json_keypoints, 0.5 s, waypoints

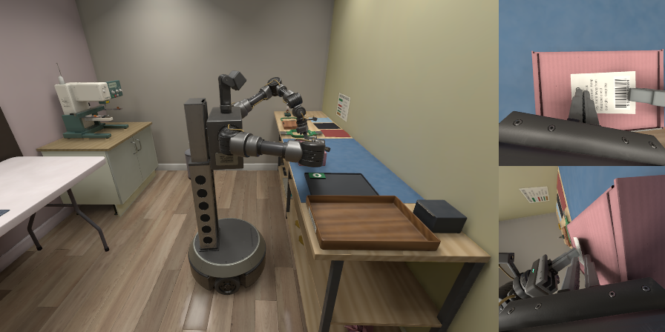R 564 39 104, 23 91 -34, -3 -34 -94, 10. L 570 130 99, 32 -13 -94, -35 -94 1, 2. Base. Camera 100 -1305 615, 5 90 -42, 100 -6 -2
{"right": {"points": [536.5, -70.2, 144.9, 564.1, 44.5, 118.2, 563.2, 34.2, 90.0]}, "left": {"points": [531.4, 144.7, 211.2, 566.3, 119.5, 98.7, 573.8, 139.8, 98.5]}, "base": [0.0, 0.0, 0.000]}

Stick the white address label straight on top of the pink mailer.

{"right": {"points": [529.1, -103.2, 161.3, 556.5, 11.5, 134.5, 555.5, 1.2, 106.3]}, "left": {"points": [532.4, 145.1, 207.8, 566.2, 118.1, 95.1, 575.2, 142.4, 95.0]}}
